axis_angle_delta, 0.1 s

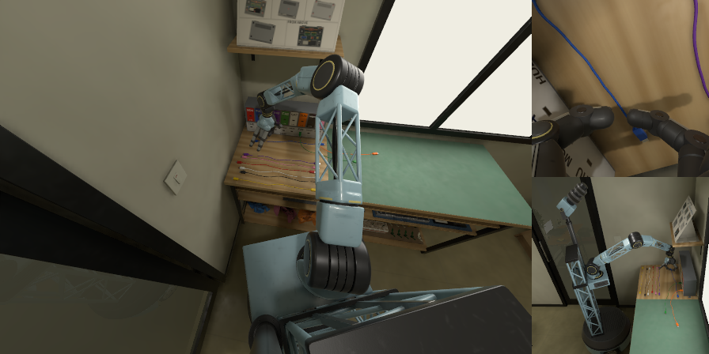R 868 -4 831, 5 -2 -100, -63 77 -5, 14, tips 0 -20 158, 30 125 157, 0 18 160, -30 125 157. Base. Camera 11 188 1625, 56 -12 -82, -21 -98 0

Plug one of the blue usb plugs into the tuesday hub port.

position: 0.8 1.6 0.3; rotation: 0.19 -0.01 0.98 18.8; gripper: 1.4; thumb: 0.0 -0.1 -0.1; index: 0.0 0.0 0.0; middle: 0.0 0.1 0.0; ring: 0.0 0.0 0.0
base: 0.0 0.0 0.0
